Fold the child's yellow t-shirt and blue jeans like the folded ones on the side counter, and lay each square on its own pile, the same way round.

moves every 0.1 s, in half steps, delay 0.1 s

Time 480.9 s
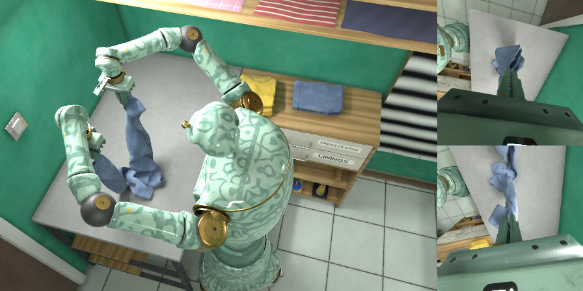C558 R407763461499600500404499527003e472715492 L389764401500600500404500528003e418720336

R502460500e502462492 L502460500e506464502
R500460500e502462492 L500460500e506464502
R500464498e500464494 L500464500e504466502
R502458498e500460494 L502460500e504464502
R502456500500500500500e502458494 L502456500e504462502
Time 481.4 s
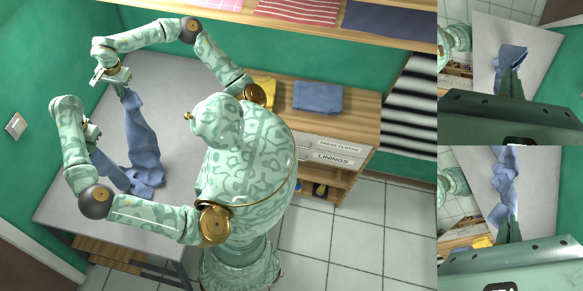C558 R407753461499600500404499527003e473704490 L389753401500600500404500528003e420710337

R502456500e502458492 L502454498e506460502
R502460500e500462494 L500458498e504462502
R500462500e500464496 L500462500e504464502
R500458500e500460494 L502460500e504462502
R502456500e502460494 L502458500e504462502
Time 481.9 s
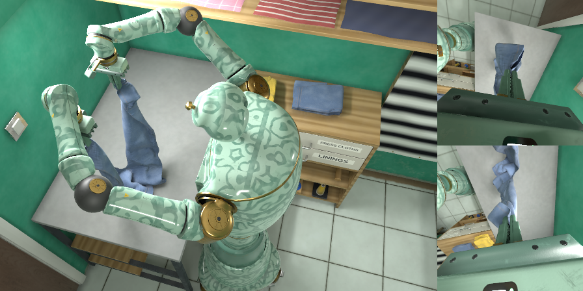C558 R406742461499600500404499527003e473694489 L389742401500600500404500528003e421700338

R502458498e500460494 L502458500e504464502
R502462498e500462496 L502460500e502464502
R500460500e500460496 L500460500e502462502
R500456500e500458496 L500458500e502462502
R502456500e500458496 L502456500e502460502
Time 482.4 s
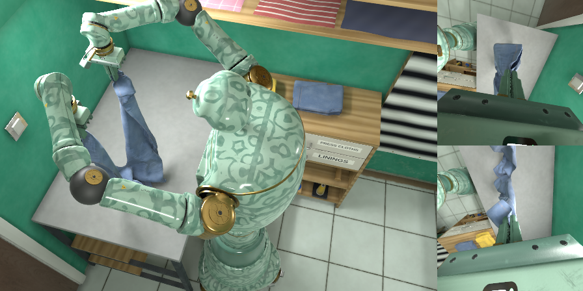C558 R406731462499600500404499527003e474683488 L389731401500600500404500528003e422690338

R502458498e500460496 L502458498e502460502
R502458498e500460496 L502458498e502462502
R502460500e500462496 L500460500e502464502
R502464500e500464498 L500464500e500466502
R502462500e498464498 L502464500e500466500
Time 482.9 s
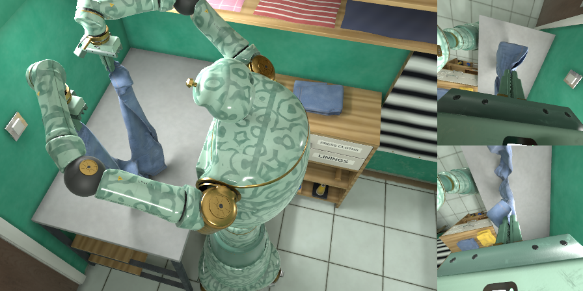C558 R406720461499600500404499527003e474672487 L389720401500600500404500528003e422680339

R502460500e498462496 L502460500e500464500
R502460500e498462496 L502460500e500464502
R502460500e498462498 L502462498e500466500
R502460500e498462498 L500462498e500464500
R502462498e498462498 L500460498e500464500
